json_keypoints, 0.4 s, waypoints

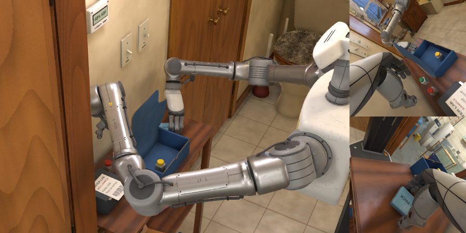R 658 -228 22, 12 8 -99, -65 76 -2, 77, tips 11 4 134, 25 97 136, 6 97 135, -12 98 132. L 716 148 242, 23 -4 -97, 17 99 0, 54, tips 13 -16 134, 25 -86 135, 6 -86 135, -11 -87 131. Base. Camera -70 1306 1426, 33 -71 -62, -88 -46 5
{"right": {"points": [643.9, -237.8, 140.4, 689.8, -264.8, 22.5, 627.0, -191.2, 20.9], "thumb": [11.0, 4.1, 133.5], "index": [25.2, 96.9, 135.6], "middle": [6.4, 97.2, 135.3], "ring": [-11.6, 97.9, 131.8]}, "left": {"points": [688.2, 152.6, 358.6, 722.7, 184.2, 242.0, 710.0, 111.1, 242.1], "thumb": [12.9, -15.8, 133.6], "index": [24.8, -86.2, 135.3], "middle": [6.4, -86.2, 135.3], "ring": [-11.2, -87.0, 131.3]}, "base": [0.0, 0.0, 0.000]}

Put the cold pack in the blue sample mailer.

{"right": {"points": [647.0, -234.6, 138.3, 692.5, -262.3, 20.4, 629.4, -188.9, 18.6], "thumb": [10.7, 4.0, 133.5], "index": [25.2, 97.1, 135.6], "middle": [6.4, 96.9, 135.4], "ring": [-11.6, 97.4, 131.7]}, "left": {"points": [687.6, 152.7, 359.0, 722.1, 184.2, 242.5, 709.4, 111.3, 242.5], "thumb": [13.2, -15.7, 133.6], "middle": [6.4, -85.8, 135.8], "ring": [-11.2, -86.8, 131.3]}, "base": [0.1, -0.1, 0.000]}
